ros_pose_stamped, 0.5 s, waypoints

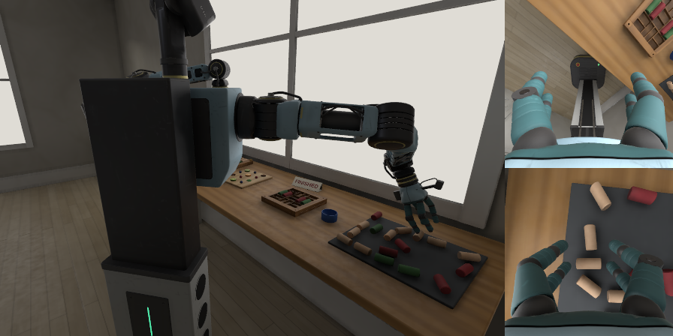R 265 -711 867, -27 -42 -87, -84 54 0, 56, tips 19 -36 131, 19 35 131, -19 36 131, -19 -36 131. L 369 -8 1122, 0 0 -100, 0 -100 0, 112, tips 19 66 131, 19 -66 131, -19 -66 131, -19 66 131. Base. Camera -580 -334 1283, 93 20 -29, 21 -98 0
right_pose: {position: {x: 0.2653, y: -0.7108, z: 0.8669}, orientation: {x: 0.462, y: -0.848, z: 0.124, w: 0.226}}
right_gripper: {position: 0.0556}
right_thumb: {thumb_x: 0.0186, thumb_y: -0.0363, thumb_z: 0.1310}
right_index: {index_x: 0.0186, index_y: 0.0355, index_z: 0.1306}
right_middle: {middle_x: -0.0186, middle_y: 0.0356, middle_z: 0.1310}
right_ring: {ring_x: -0.0186, ring_y: -0.0361, ring_z: 0.1307}
left_pose: {position: {x: 0.3694, y: -0.0084, z: 1.1223}, orientation: {x: -1.000, y: 0.000, z: 0.001, w: 0.001}}
left_gripper: {position: 0.1117}
left_thumb: {thumb_x: 0.0186, thumb_y: 0.0661, thumb_z: 0.1310}
left_index: {index_x: 0.0186, index_y: -0.0661, index_z: 0.1311}
left_middle: {middle_x: -0.0186, middle_y: -0.0661, middle_z: 0.1311}
left_ring: {ring_x: -0.0186, ring_y: 0.0661, ring_z: 0.1310}
base: {forward: 0.0000, left: 0.0000, turn_left: 0.000}

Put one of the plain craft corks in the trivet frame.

right_pose: {position: {x: 0.2654, y: -0.7113, z: 0.8443}, orientation: {x: 0.463, y: -0.848, z: 0.124, w: 0.226}}
right_gripper: {position: 0.0485}
right_thumb: {thumb_x: 0.0186, thumb_y: -0.0317, thumb_z: 0.1306}
right_index: {index_x: 0.0186, index_y: 0.0302, index_z: 0.1302}
right_middle: {middle_x: -0.0186, middle_y: 0.0303, middle_z: 0.1306}
right_ring: {ring_x: -0.0186, ring_y: -0.0308, ring_z: 0.1303}
left_pose: {position: {x: 0.3699, y: -0.0076, z: 1.1221}, orientation: {x: -1.000, y: 0.000, z: 0.000, w: 0.001}}
base: {forward: 0.0002, left: 0.0002, turn_left: 0.000}
